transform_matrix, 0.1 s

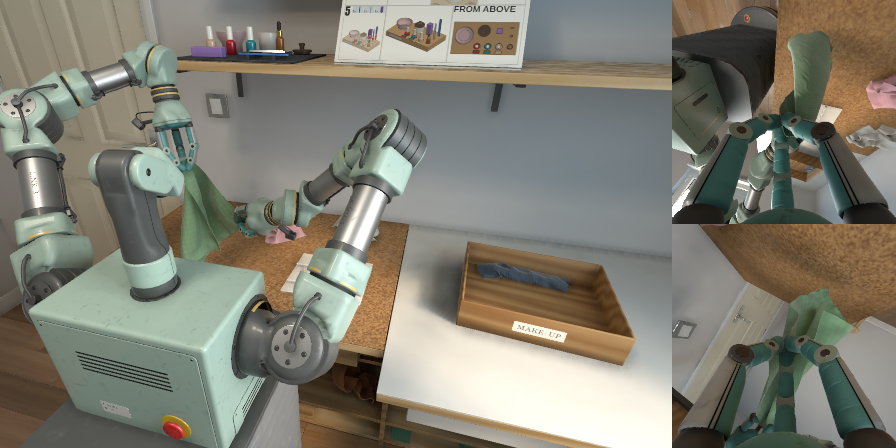R 453 98 200, 39 81 -45, -91 40 -7, 0, tips 0 -7 147, 6 5 148, -5 6 147. L 411 212 360, -19 -24 -95, 76 57 -30, 0, tips 0 5 148, 5 -7 147, -7 -8 149. Base. Camera -332 -365 666, 85 22 -47, 25 -97 1
right matrix: -0.126 -0.914 0.386 0.453 -0.434 0.401 0.807 0.098 -0.892 -0.066 -0.447 0.200; gripper: 0.000; thumb: 0.000 -0.007 0.147; index: 0.006 0.005 0.148; middle: -0.005 0.006 0.147
left matrix: -0.619 0.761 -0.194 0.411 0.782 0.574 -0.241 0.212 -0.072 -0.301 -0.951 0.360; gripper: 0.000; thumb: 0.000 0.005 0.148; index: 0.005 -0.007 0.147; middle: -0.007 -0.008 0.149
base: 0.000 0.000 0.000

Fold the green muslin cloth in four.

right matrix: -0.137 -0.930 0.342 0.449 -0.566 0.357 0.743 0.093 -0.813 -0.092 -0.575 0.209; gripper: 0.003; thumb: 0.000 0.007 0.140; index: -0.009 -0.005 0.136; middle: 0.010 -0.005 0.137
left matrix: -0.524 0.834 -0.176 0.410 0.851 0.500 -0.162 0.229 -0.047 -0.235 -0.971 0.357; gripper: 0.004; thumb: 0.000 -0.010 0.140; index: -0.008 0.004 0.137; middle: 0.011 0.006 0.137
